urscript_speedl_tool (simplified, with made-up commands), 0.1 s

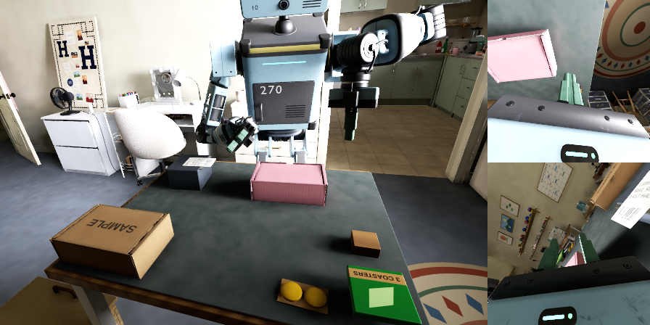R -45 276 724, -22 -5 -97, -67 73 12, 40. L 268 230 614, -3 99 -17, 85 -6 -52, 0. Base. Camera 419, -3 43 90, 100 6 0

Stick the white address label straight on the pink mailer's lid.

right: speedl(in_tool([0.029, 0.056, -0.021, -0.89, 0.74, -0.09]), a=5)
right: rq_move(162)
left: speedl(in_tool([0.000, 0.000, 0.000, 0.00, 0.00, 0.00]), a=5)
left: rq_move(255)
set_base([0.000, 0.000, 0.00])
